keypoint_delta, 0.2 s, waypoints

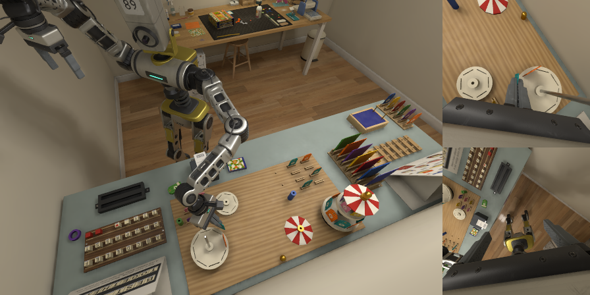R -493 356 556, 0 100 0, -90 0 44, 110. L -28 785 200, 46 86 -21, -42 1 -91, 1. Base. Camera 921, -2 82 58, 100 2 0

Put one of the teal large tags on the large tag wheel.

R500500500 L486506492502499500499499492
